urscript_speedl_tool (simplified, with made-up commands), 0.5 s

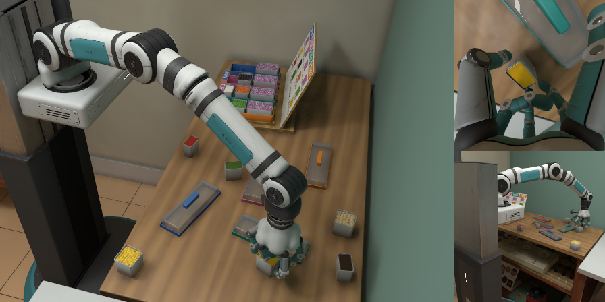R 130 907 683, 0 100 0, 76 0 -65, 58, tips 0 -59 147, 110 -36 130, 15 22 147, -16 21 147, 20 7 94. Base. Camera 954, 1 64 77, 100 -2 0

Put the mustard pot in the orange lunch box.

speedl(in_tool([0.000, 0.000, 0.000, 0.00, 0.00, 0.00]), a=5)
rq_move(214)
set_thumb([0.000, 0.021, -0.001])
set_index([0.000, 0.000, 0.000])
set_middle([-0.011, -0.014, -0.004])
set_ring([0.013, -0.016, -0.003])
set_little([0.000, 0.000, 0.000])
set_base([0.000, 0.000, 0.000])
